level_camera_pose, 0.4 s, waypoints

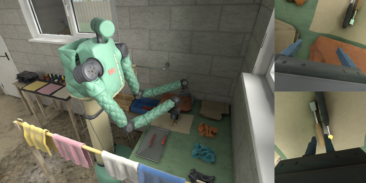R 293 1119 1264, 0 100 0, 92 0 -40, 25. L 458 1061 1435, 11 91 -41, -92 25 30, 110. Base. Camera 1974, -3 53 85, 100 6 0
R573780566500600500592500460025 L615765609511591459408525530110 B500500500

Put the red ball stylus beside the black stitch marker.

R571773561500600500592500460025
